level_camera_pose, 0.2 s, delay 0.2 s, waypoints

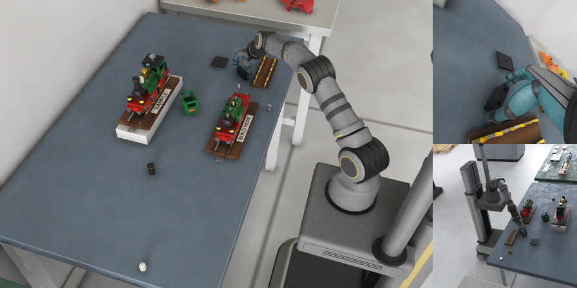R 89 1032 1322, 0 100 0, -54 0 84, 64, tips 13 1 105, 20 78 106, 6 78 105. Base. Camera 1061, -1 74 68, 100 1 0
R522758580500600500446500584064t500500500i500500500m500500500 B500500500

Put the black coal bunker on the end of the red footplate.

R523759580500600500446500584058t500504500i500496500m500495500 B500501500
